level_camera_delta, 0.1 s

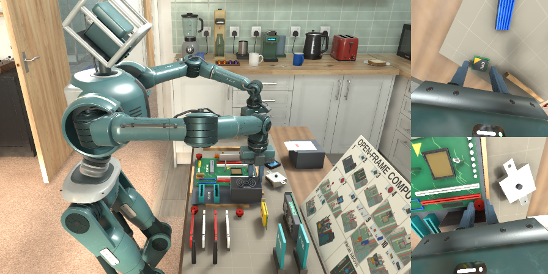R 173 629 1001, 0 100 0, 100 0 8, 23. L 219 639 1434, 1 100 0, -92 1 -39, 48. Base. Camera 683, 0 42 91, 100 0 0

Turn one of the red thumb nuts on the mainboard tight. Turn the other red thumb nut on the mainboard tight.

R501500501500551501496 L500500500 B500500500
